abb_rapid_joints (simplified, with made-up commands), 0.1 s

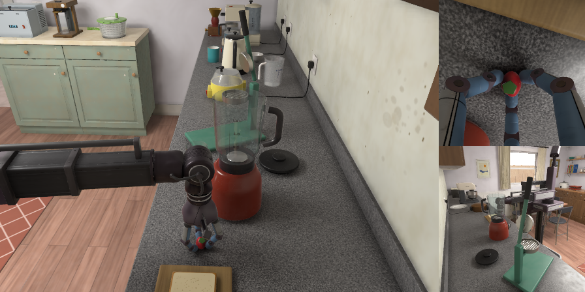R joints 91 109 140 0 -90 -157, 37 -689 15, 0 0 -100, 41 91 0, 25, tips 0 -21 146, 17 10 146, -18 10 146. Torso joints 701. Camera -603 -652 692, 85 -11 -51, -13 -99 1
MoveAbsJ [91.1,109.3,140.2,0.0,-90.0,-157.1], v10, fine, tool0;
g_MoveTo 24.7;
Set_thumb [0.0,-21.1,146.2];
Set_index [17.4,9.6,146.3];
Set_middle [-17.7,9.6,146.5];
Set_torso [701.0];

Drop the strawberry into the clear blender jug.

g_MoveTo 9.8;
Set_thumb [0.0,-17.1,144.5];
Set_index [11.4,6.8,144.2];
Set_middle [-11.6,6.7,144.3];
